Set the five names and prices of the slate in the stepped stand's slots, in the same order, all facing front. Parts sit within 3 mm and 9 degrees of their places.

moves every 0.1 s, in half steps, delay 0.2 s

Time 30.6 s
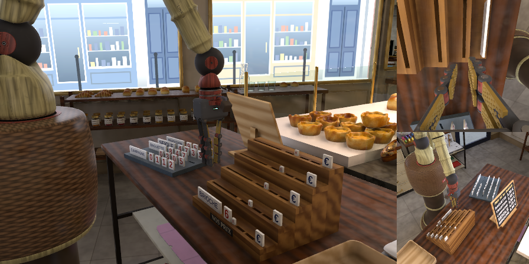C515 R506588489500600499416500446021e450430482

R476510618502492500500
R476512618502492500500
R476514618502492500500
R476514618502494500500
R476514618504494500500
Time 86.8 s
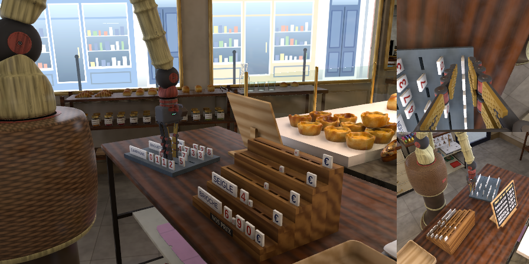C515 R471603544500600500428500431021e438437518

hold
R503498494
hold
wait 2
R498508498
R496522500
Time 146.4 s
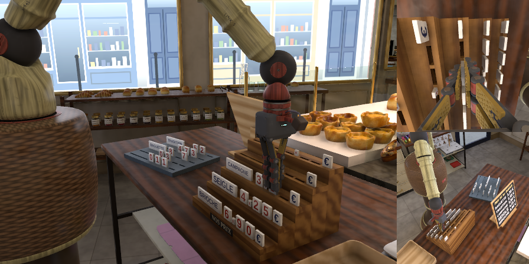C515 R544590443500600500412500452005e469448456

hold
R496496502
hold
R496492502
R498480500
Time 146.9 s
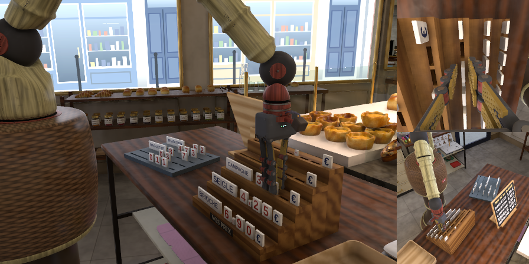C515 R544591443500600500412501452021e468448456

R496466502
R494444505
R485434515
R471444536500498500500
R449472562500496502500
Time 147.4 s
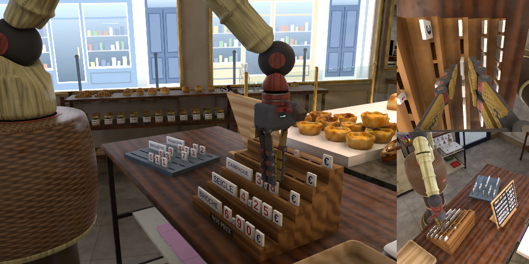C515 R544583444501600500412501452021e466444457

R435494583500496502500
R430500592500496500500
R426502596500496500500
R426502596502494500500
R424502596502494502500
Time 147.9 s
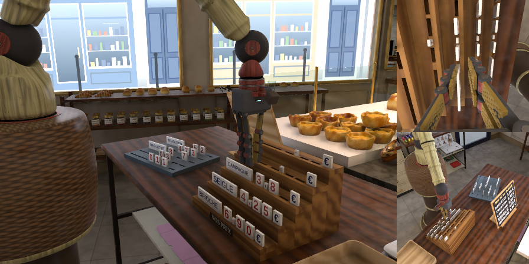C515 R530579462501600500414501449021e458434466

R424502594502494502500
R426502596500494500500
R426504596502494500500
R426508596502494502500
R428514594502494502500
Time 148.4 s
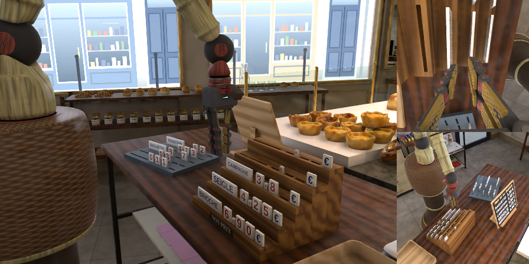C515 R510580488501600499417500444021e447426481

R428520594502492500500
R428524592502492500500
R426524592502494500500
R426524594502494502500
R428524594502494500500
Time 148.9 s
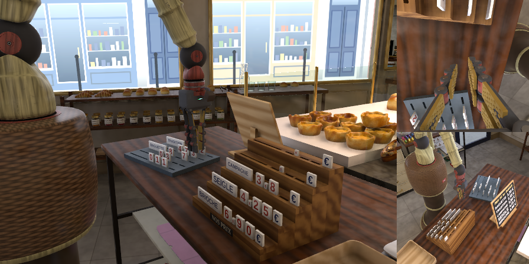C515 R492586512501600499420500440021e441426494

R428524592502494500500
R428524592502494500500
R430524594502494502500
R428526594502494502500
R428524592504494502500
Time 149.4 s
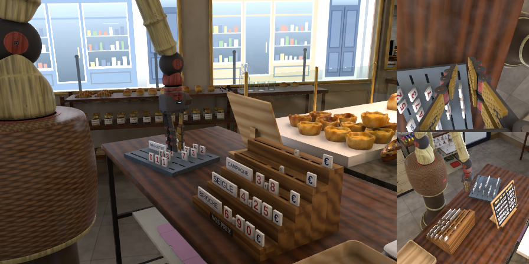C515 R475592533501600499423500436021e436428506

R428524592504494500500
R430524592502494500500
R432526587
R441524579502496502500
R457522557
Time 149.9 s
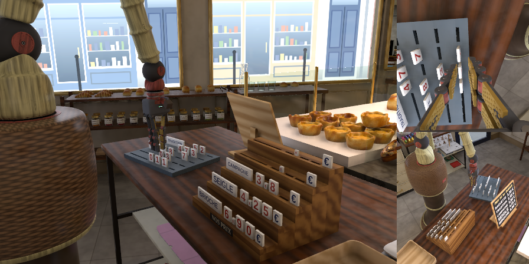C515 R457599556501600499427500432021e429433523

R475516536
R489508513
hold
hold
R500510500
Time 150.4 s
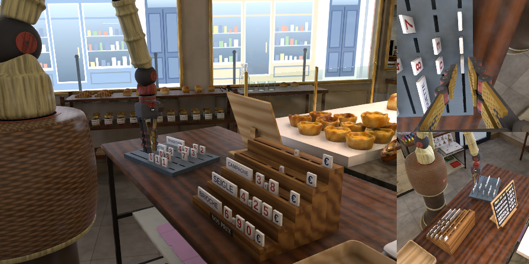C515 R449604567500600499427500431021e424438533

R500522500
R500532500
R502530498
R498520496
hold
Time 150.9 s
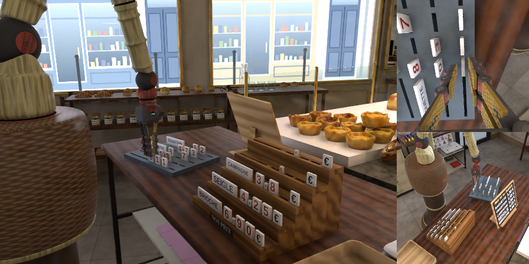C515 R449609568500600500428500431021e425441535

hold
hold
hold
R502498498502500500479
hold
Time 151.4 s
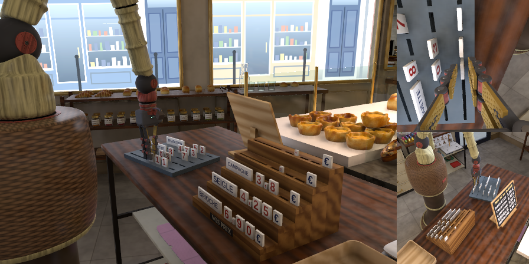C515 R449610567500600500428500431021e426443536

hold
R498496498
hold
hold
hold
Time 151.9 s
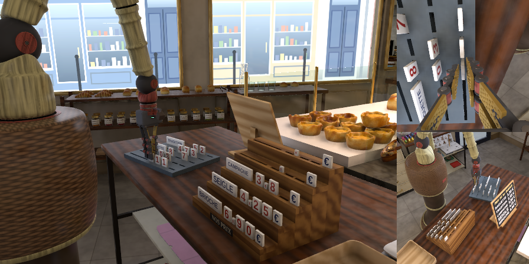C515 R449611568500600500428500431010e427443536

hold
hold
hold
R500488498
R500474498
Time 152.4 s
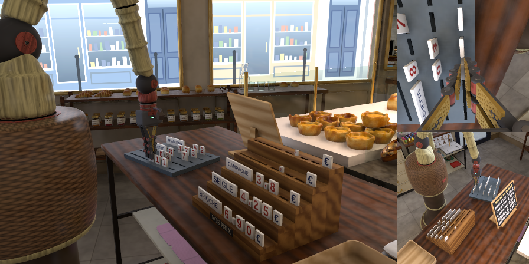C515 R449611568500600500428500431005e426443536

R500448496
R500422496
R507414485
R521426466
R541450441498502500500
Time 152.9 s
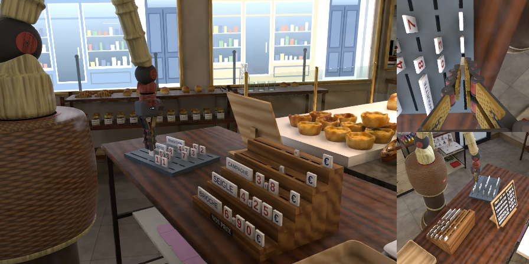C515 R450597567500600501428501431005e422433529

R559468419498504500500
R570478406498504500500
R573480400498504500500
R573480400498506500500
R571480402498506498500
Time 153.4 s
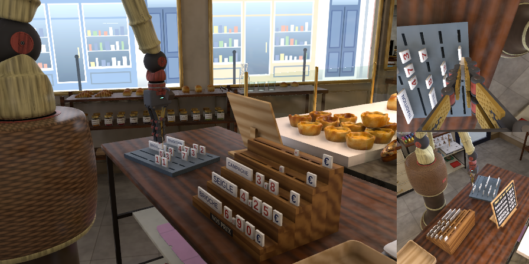C515 R464589548500600501426500433005e428426515

R571480402498506498500
R571480402498506498500
R573480400498506500500
R573480400498506500500
R573480400498506498500
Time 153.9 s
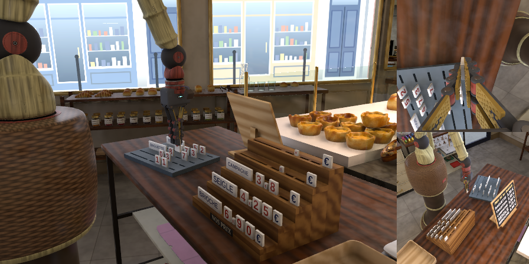C515 R482584524500600501423500437005e436424500

R571480402498508498500
R571480402
R571480402498506500500
R573482402498506500500
R572480404498508498500
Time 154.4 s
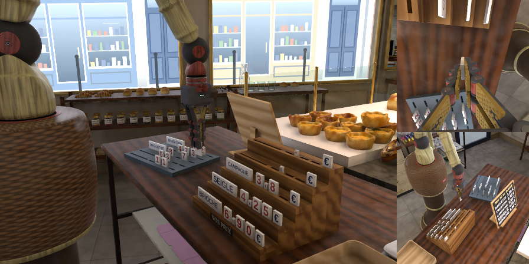C515 R500580499499600501419500441005e443424486

R570480404498508498500
R568480403498506498500
R570480404498506498500
R570480404496506500500
R570480404498506500500
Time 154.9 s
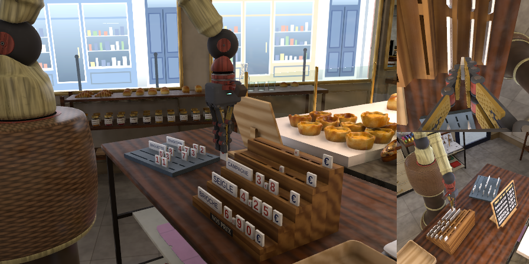C515 R517576477500600502416501445005e448426475

R570484406498506500500
R570488404498506498500
R568490403
R564492407498504498500
R561496415498504498500
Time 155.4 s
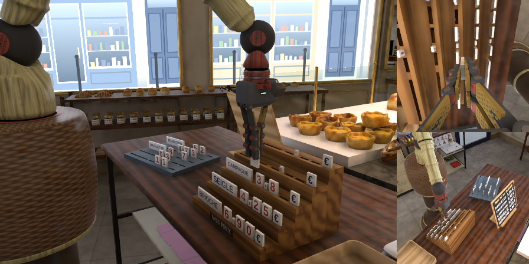C515 R535573453499600501414500450005e457432463

R548514434
R530540458
R509556483
R500548496
R498528502
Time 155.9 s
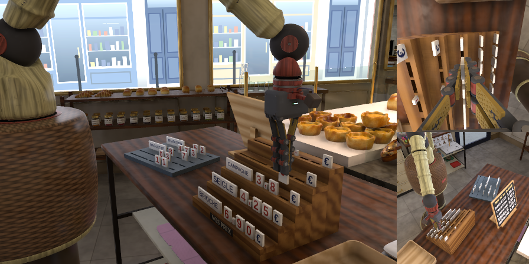C515 R548580436499600501413500451005e467445453

R496510502
hold
hold
hold
hold
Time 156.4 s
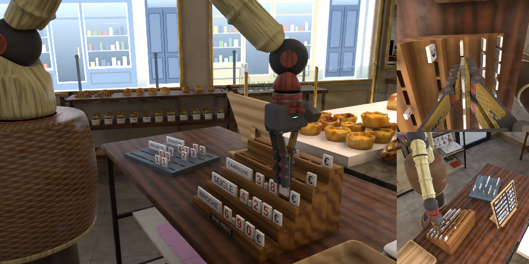C515 R548584436500600500413500451005e468447453

R498496502
R496496504
R496494506
hold
hold
hold
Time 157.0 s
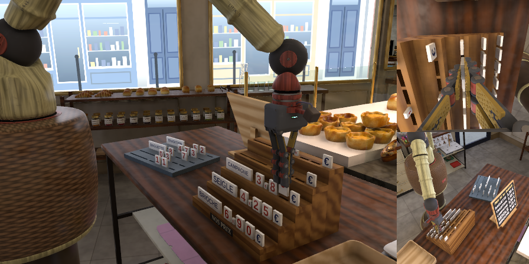C515 R548584436500600500413500451005e468447453

R496498500
R496502500
R496506500
R498506500
R498506500
R498506500
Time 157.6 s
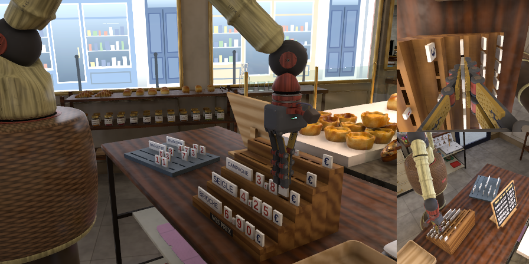C515 R548586436500600500413500451005e469448453

R496506500
R496504500
R496504502
R496506502
R498506502
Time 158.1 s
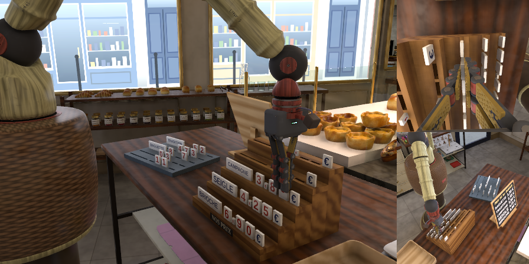C515 R548588436500600500413500451005e470449453

R498506500
R498504500
hold
hold
hold
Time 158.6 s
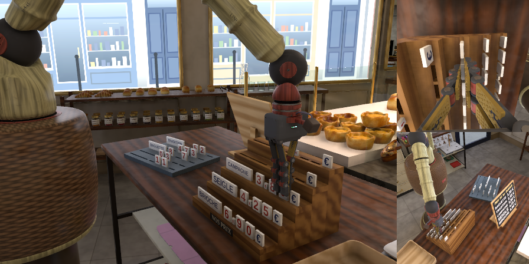C515 R548590436500600500413500451005e470451453

hold
hold
R496496500
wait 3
R496496500500502500515
hold
R496496500500500500500
hold
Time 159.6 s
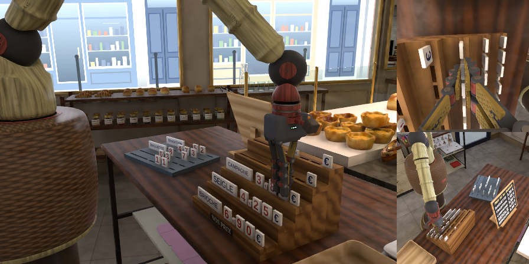C515 R548590436500600500412500452005e470451452

hold
hold
hold
R498496502
R498492502
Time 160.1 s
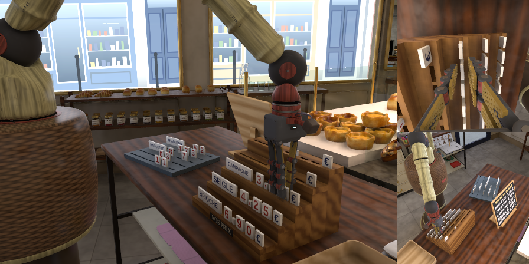C515 R548590436500600500412500452021e470451452

R498478502
R496460502
R493436507
R486430523
R475440552500498500500
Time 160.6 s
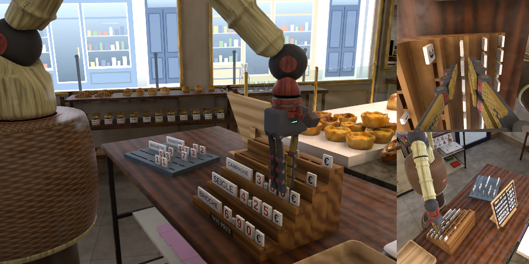C515 R548584436500600500412500452021e468446453

R461464581
R455480599500498500500
R455490605500496500500
R451498606
R451502606502496502500
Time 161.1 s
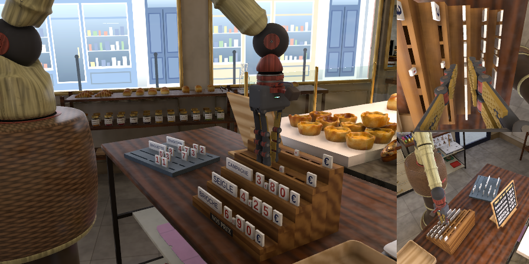C515 R539575456501600500413500450021e460435464

R451506606502496500500
R453506606502496500500
R453506608502496500500
R451506608502496500500
R451506608502494500500
